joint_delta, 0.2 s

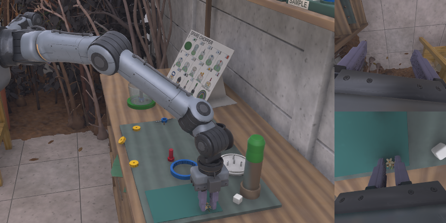R joints 69 124 -148 49 -23 50 -153, -266 -808 32, 0 0 -100, 27 -96 0, 20. L joints 63 -20 -10 41 -1 -106 23, 666 -11 140, 0 0 -100, 0 100 0, 94. Torso joints 732. Base. Camera -1049 -714 716, 89 2 -45, 3 -100 0

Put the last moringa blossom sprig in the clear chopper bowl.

R464512543525481496490499 B500500500
